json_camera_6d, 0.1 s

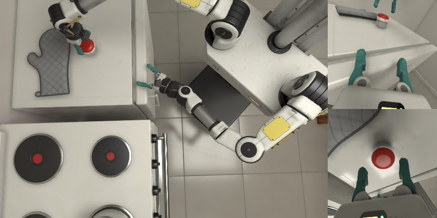R -319 -266 899, 1 12 99, 27 -96 11, 72. L -81 -144 952, -85 -46 24, 50 -86 10, 72. Camera 1796, -1 -13 -99
{"right": {"position": [-0.319, -0.266, 0.899], "rotation": [-0.964, -0.263, 0.041, 0.266, -0.957, 0.115], "gripper": 0.072}, "left": {"position": [-0.081, -0.144, 0.952], "rotation": [-0.160, -0.205, -0.966, 0.496, -0.862, 0.101], "gripper": 0.072}}

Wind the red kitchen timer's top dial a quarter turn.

{"right": {"position": [-0.319, -0.266, 0.922], "rotation": [-0.964, -0.264, 0.038, 0.267, -0.956, 0.120], "gripper": 0.072}, "left": {"position": [-0.081, -0.144, 0.952], "rotation": [-0.160, -0.206, -0.966, 0.496, -0.862, 0.101], "gripper": 0.072}}
